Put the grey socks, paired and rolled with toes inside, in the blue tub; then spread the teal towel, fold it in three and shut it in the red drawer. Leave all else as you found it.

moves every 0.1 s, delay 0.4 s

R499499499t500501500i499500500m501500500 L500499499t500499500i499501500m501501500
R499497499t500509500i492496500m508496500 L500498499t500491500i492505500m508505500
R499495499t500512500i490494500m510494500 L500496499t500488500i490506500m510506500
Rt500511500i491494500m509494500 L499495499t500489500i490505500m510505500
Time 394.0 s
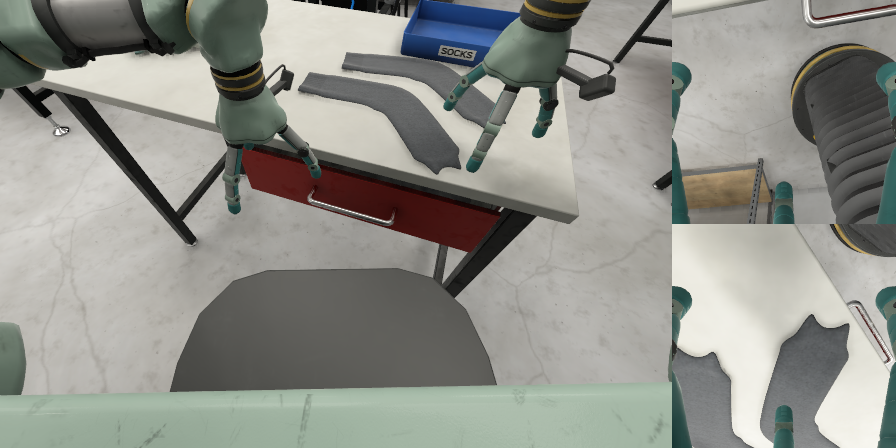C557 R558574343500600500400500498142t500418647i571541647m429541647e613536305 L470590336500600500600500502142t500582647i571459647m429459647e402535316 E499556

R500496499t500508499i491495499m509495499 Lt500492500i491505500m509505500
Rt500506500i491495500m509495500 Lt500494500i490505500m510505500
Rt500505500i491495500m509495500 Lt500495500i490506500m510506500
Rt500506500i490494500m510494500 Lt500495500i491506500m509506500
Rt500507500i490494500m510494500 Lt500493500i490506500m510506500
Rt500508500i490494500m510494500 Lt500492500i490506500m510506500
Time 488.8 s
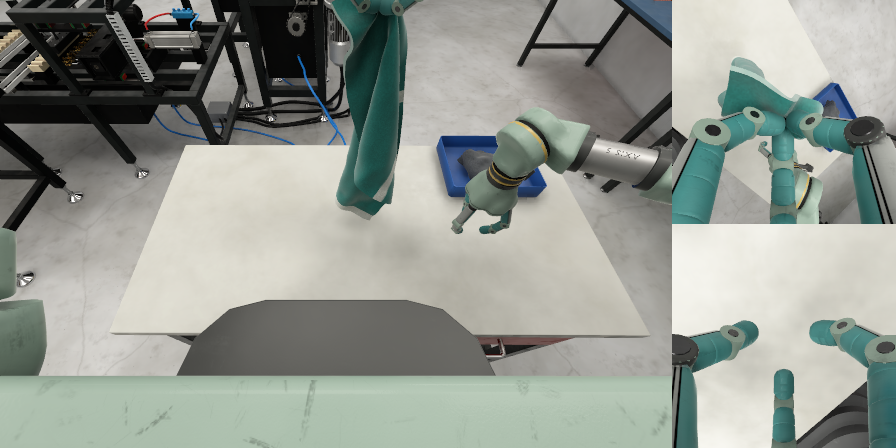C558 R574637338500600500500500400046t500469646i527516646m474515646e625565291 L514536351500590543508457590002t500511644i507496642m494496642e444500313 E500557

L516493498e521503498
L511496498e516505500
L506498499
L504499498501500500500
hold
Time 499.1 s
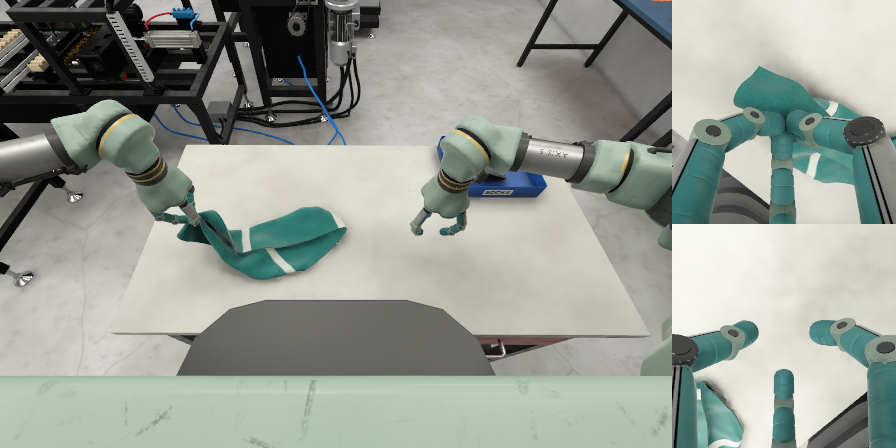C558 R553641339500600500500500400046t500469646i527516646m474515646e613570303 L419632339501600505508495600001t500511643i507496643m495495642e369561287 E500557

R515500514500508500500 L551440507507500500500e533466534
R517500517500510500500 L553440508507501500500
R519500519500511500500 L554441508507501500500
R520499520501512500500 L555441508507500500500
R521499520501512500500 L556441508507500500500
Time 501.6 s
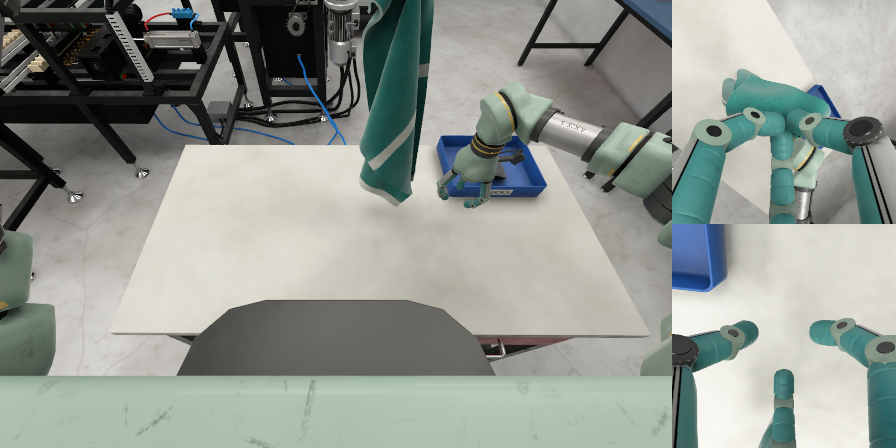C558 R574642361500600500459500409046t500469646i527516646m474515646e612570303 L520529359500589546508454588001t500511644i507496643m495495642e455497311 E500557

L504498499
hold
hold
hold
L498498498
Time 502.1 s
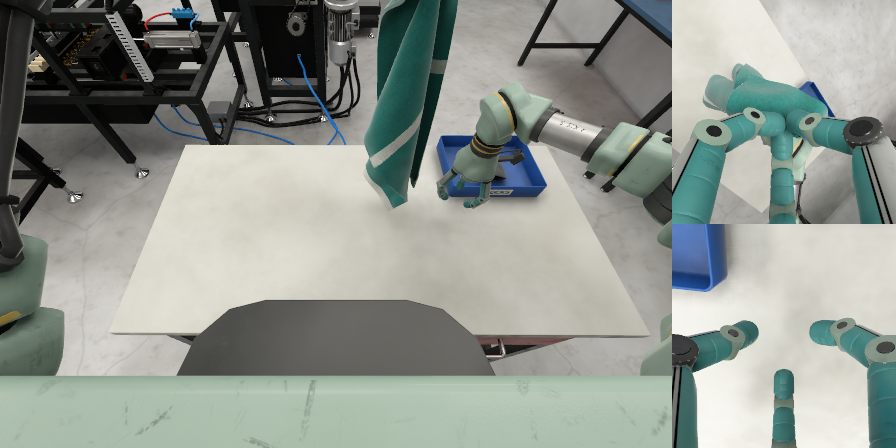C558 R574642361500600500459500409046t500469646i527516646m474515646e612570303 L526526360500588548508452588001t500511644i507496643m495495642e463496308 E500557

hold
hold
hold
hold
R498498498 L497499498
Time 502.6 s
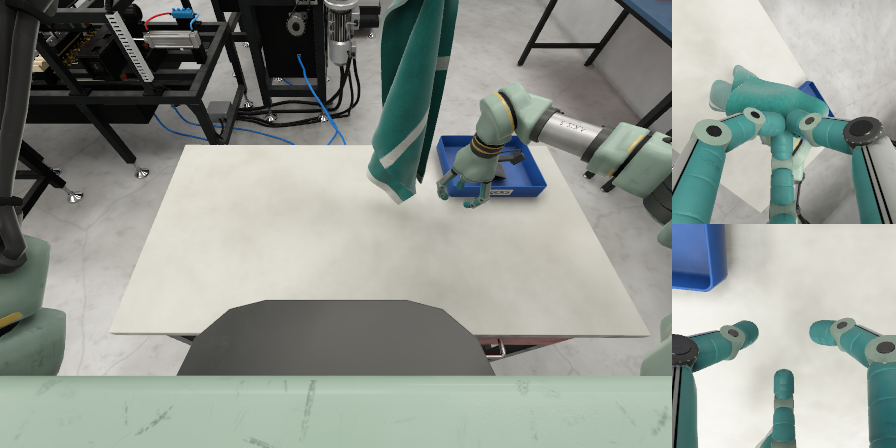C558 R574642361500600500459500409046t500469646i527516646m474515646e612570303 L527526360500588548508452587001t500511644i507496643m495495642e464496308 E500557

R497498498 L496499497
hold
hold
hold
R499498499
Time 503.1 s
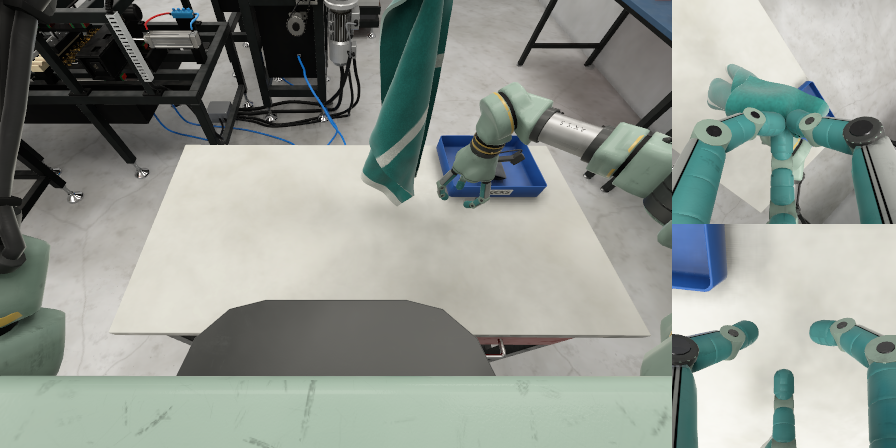C558 R574642361500600500459500409046t500469646i527516646m474515646e612570303 L526526360500588548508452587001t500511644i507496643m495495642e463496308 E500557

hold
hold
hold
hold
hold
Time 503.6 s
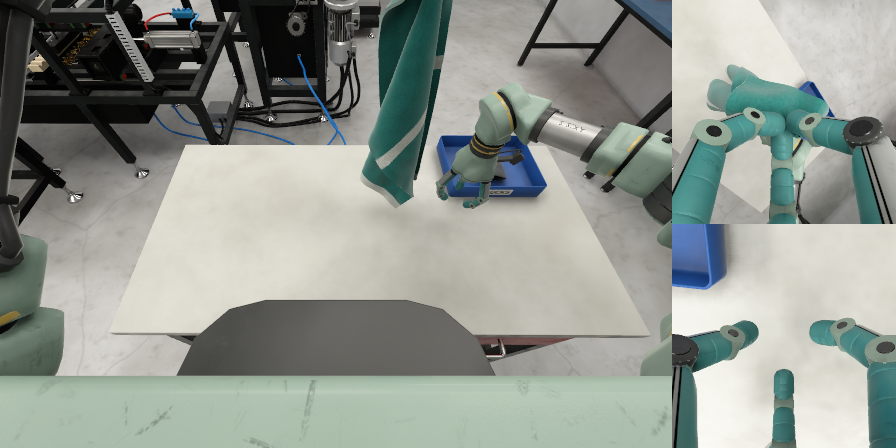C558 R574642361500600500459500409046t500469646i527516646m474515646e612570303 L526526360500588548508452587001t500511644i507496643m495495642e463496308 E500557

hold
hold
hold
hold
hold
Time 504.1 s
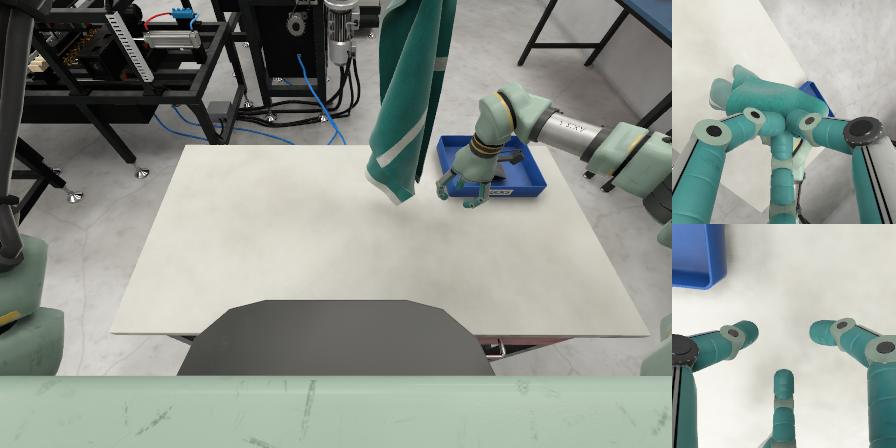C558 R574642361500600500459500409046t500469646i527516646m474515646e612570303 L526526360500588548508452587001t500511644i507496643m495495642e463496308 E500557

hold
hold
hold
hold
hold
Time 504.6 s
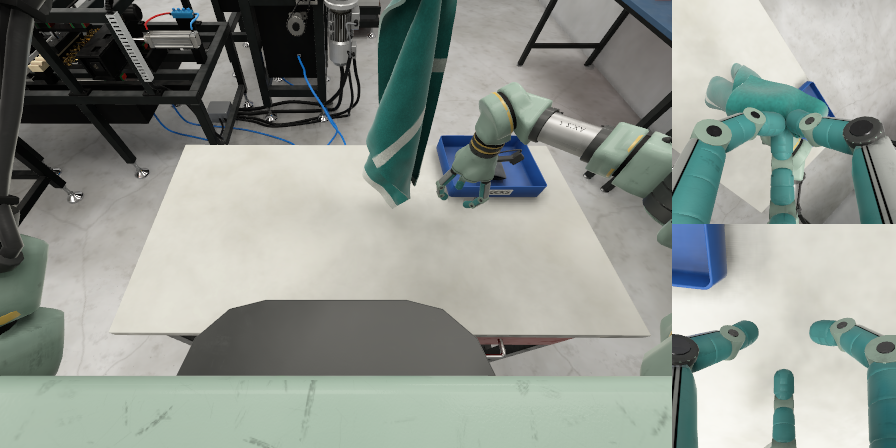C558 R574642361500600500459500409046t500469646i527516646m474515646e612570303 L526526360500588548508452587001t500511644i507496643m495495642e463496308 E500557

hold
hold
hold
hold
hold
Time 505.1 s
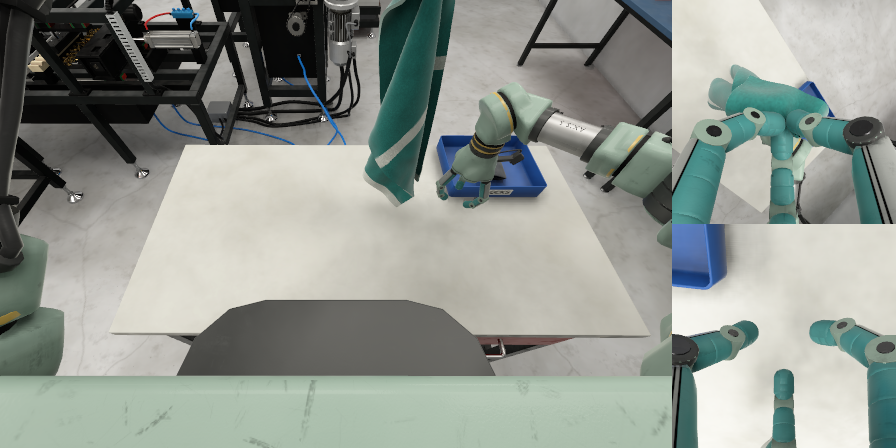C558 R574642361500600500459500409046t500469646i527516646m474515646e612570303 L526526360500588548508452587001t500511644i507496643m495495642e463496308 E500557

hold
hold
hold
hold
hold
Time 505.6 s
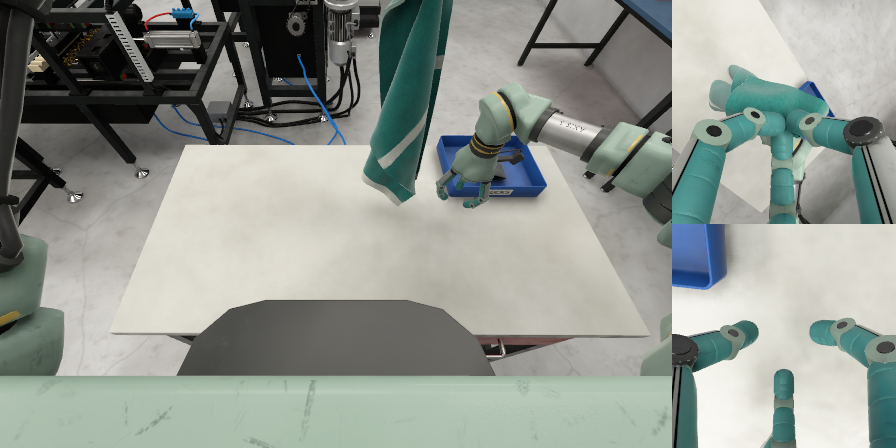C558 R574642361500600500459500409046t500469646i527516646m474515646e612570303 L526526360500588548508452587001t500511644i507496643m495495642e463496308 E500557

hold
hold
hold
hold
hold
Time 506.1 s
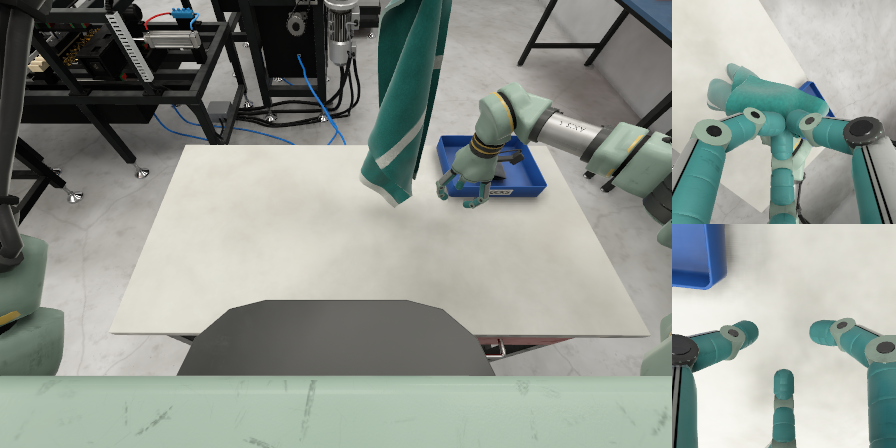C558 R574642361500600500459500409046t500469646i527516646m474515646e612570303 L526526360500588548508452587001t500511644i507496643m495495642e463496308 E500557

R499499498 L498498499500502501500
R499499496 L498498499500504502500
R498500494 L498498498500508504500
R498500491 L498499498499512506500
R497501489 L498499498499516508500
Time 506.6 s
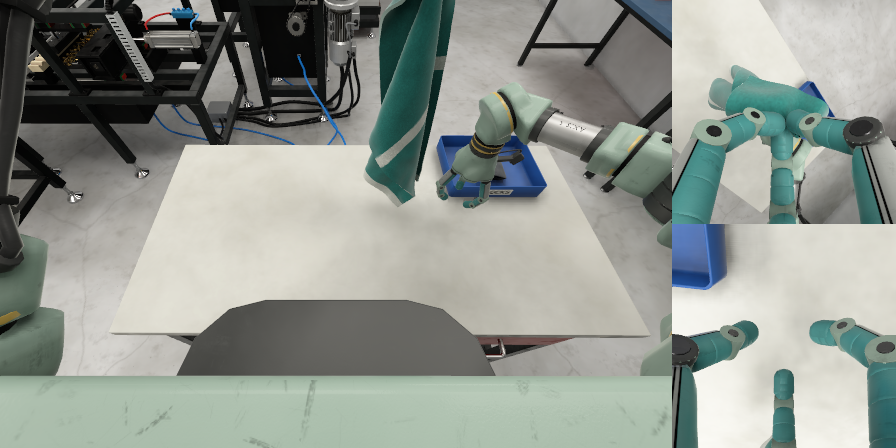C558 R574642361500600500459500409046t500469646i527516646m474515646e612570303 L526526360500588548508452587001t500511644i507496643m495495642e463496308 E500557

R497501486 L498499498499519510500e504503502
R496502485 L499498498499522511500
R496502484 L499499498499524512500
R496503483 L499499499499524512500
R496503483 L498499499499524513500
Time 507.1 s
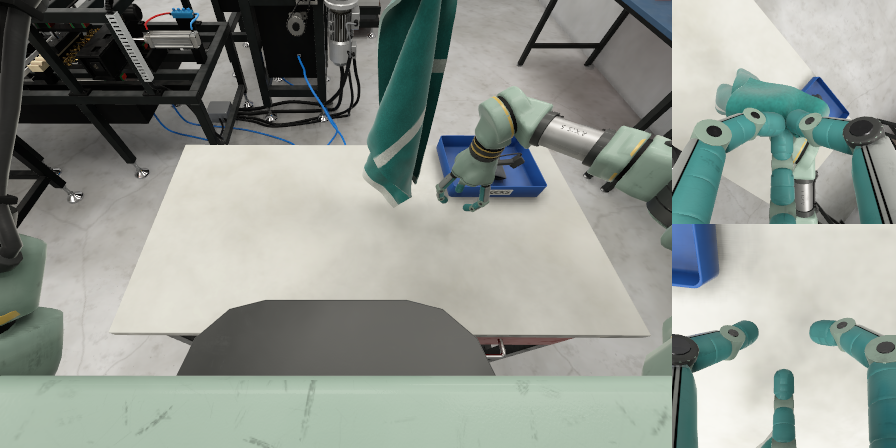C558 R573642359500600500459500409046t500469646i527516646m474515646e613570302 L526526360500588547524454586001t500511644i506496643m495495642e463496308 E500557

R496502483 L498498498498524512500
R496502484 L498498498498523512500
R497502486 L498498498499521510500
R497502488 L498499499499517509500t500479487
R498501491 L498498499499513506500
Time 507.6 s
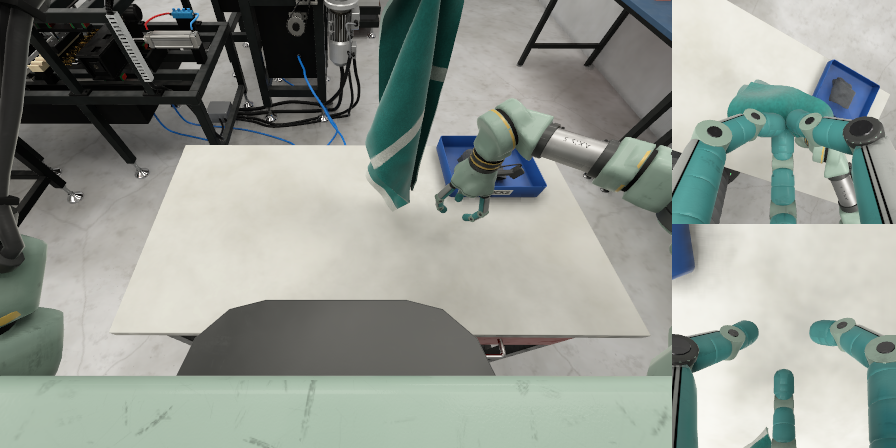C558 R572644353500600500459500409046t500469646i527516646m474515646e616571299 L526527360500589545557463573001t500511644i506495643m494496642e463495307 E500557

R498500493 L498498498500509504500
L498498498500505502500
hold
L498499498500501501500
hold
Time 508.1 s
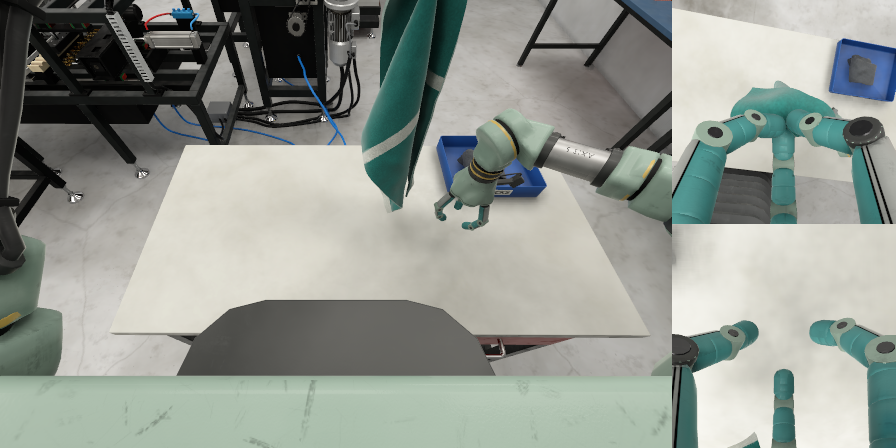C558 R571646348500600500459500409046t500469646i527516646m474515646e617572297 L526527360500590543578473556001t500511644i505495642m494496643e464494306 E500557

hold
hold
hold
hold
hold
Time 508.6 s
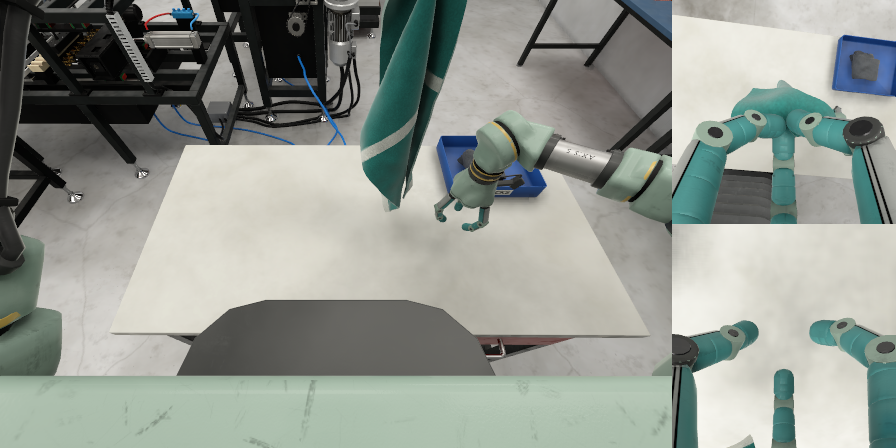C558 R571646348500600500459500409046t500469646i527516646m474515646e618572296 L526527360500590543581474553001t500511644i505495642m494496643e464494306 E500557

hold
hold
hold
hold
hold
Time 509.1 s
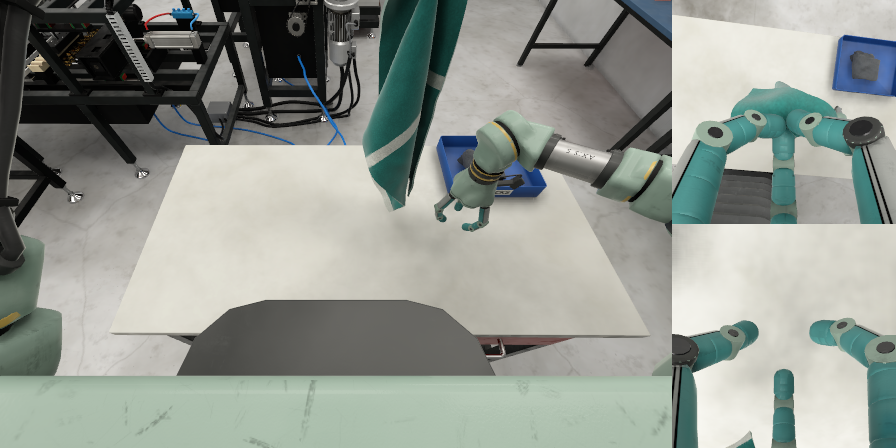C558 R571646348500600500459500409046t500469646i527516646m474515646e618572296 L526527360500590543581474553001t500511644i505495642m494496643e464494306 E500557

hold
L498501498
L497505497500501500500
L495511497
L492516496500502500500
L488521494499502501500
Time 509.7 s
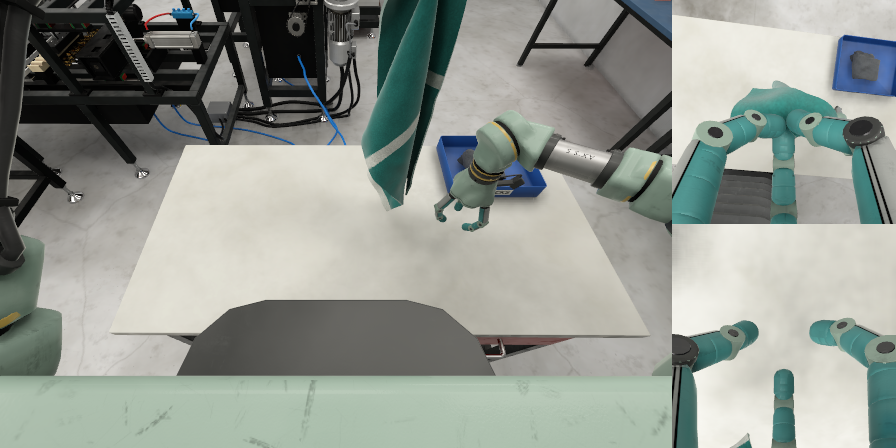C558 R571646348500600500459500409046t500469646i527516646m474515646e618572296 L526527360500590543581474553001t500511644i505495642m494496643e464494306 E500557

L484525492499503501500
L478525490
L473525487498502501500
L468522485
L463519482497501500500
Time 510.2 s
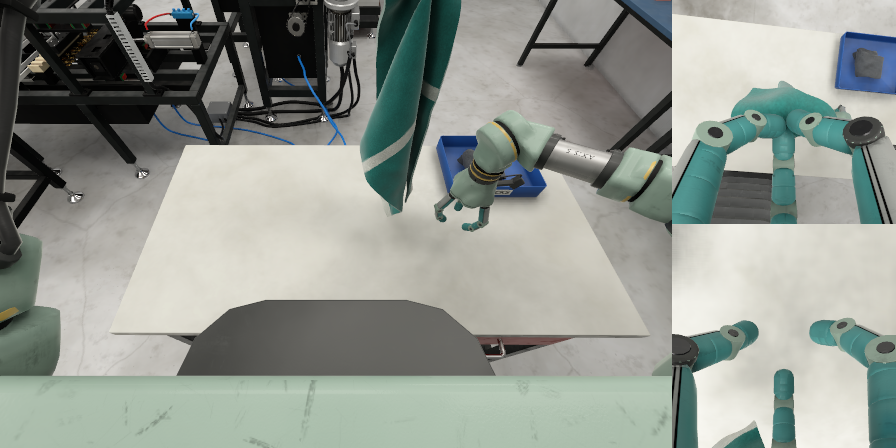C558 R571646348500600500459500409046t500469646i527516646m474515646e618572296 L524532360500590543582475552001t500511644i505495642m494496643e460496309 E500557

L460517481e457512508
L457515481497501500500e456513506
L457516481497500500500
L456516481497500500500
R499498499 L456519480497499500500
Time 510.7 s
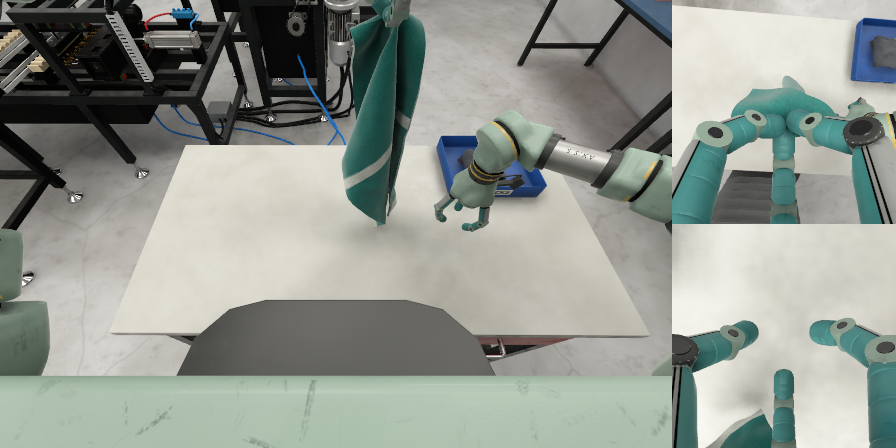C558 R571646348500600500459500409046t500469646i527516646m474515646e618572296 L514542355500591542583477550001t500511644i505495642m494496643e446500313 E500557

L455523479496498500500
L455530479495497500500
L454535479494496499500
L453542480493495499500
L453546479493494499500
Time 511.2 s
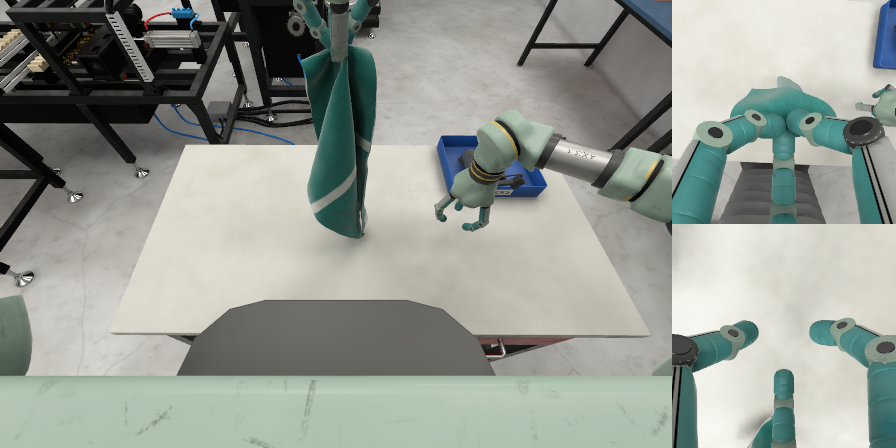C558 R571645348500600500459500409046t500469646i527516646m474515646e618572296 L497548348501592539583478551001t500511644i505495642m494496643e428504314 E500557

L453549479492493499500
L453550479492493498500
L452550479492493498500
L452551478492493498500
R498498499 L452551478492493498500
